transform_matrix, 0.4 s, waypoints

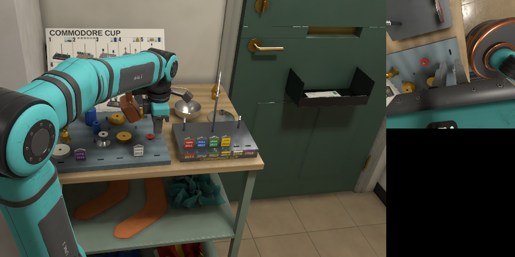R 483 -142 888, 0 -1 -100, -96 -27 0, 19. Camera -502 -244 1590, 82 0 -57, 5 -100 8
matrix: 0.266 -0.964 0.001 0.483 -0.964 -0.266 -0.010 -0.142 0.010 0.001 -1.000 0.888; gripper: 0.019

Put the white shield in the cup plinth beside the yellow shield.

matrix: 0.275 -0.961 -0.001 0.469 -0.961 -0.275 -0.002 -0.087 0.002 0.002 -1.000 0.868
